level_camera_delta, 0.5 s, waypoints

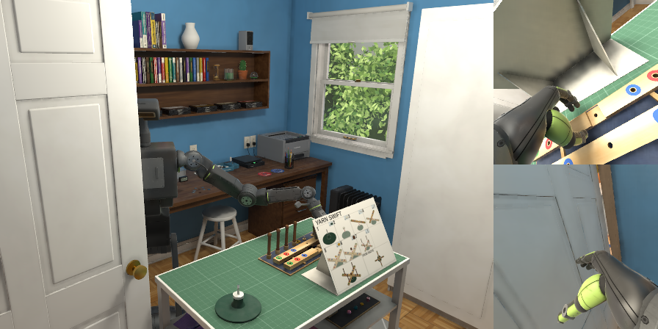R -651 350 1291, 67 50 -55, -47 -29 -83, 96, tips 15 -12 123, 21 106 124, 4 106 125, -13 107 122, -28 104 102. L 359 817 1620, -1 100 0, -69 -1 72, 47, tips 15 -15 124, 24 -78 125, 6 -78 126, -10 -40 66, -21 -39 59. Base. Camera 886, 0 27 96, 100 -1 0

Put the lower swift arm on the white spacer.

R500500500 L503539498500499499499t500500500i500499501m500500500r500500500l500500500 B500500500
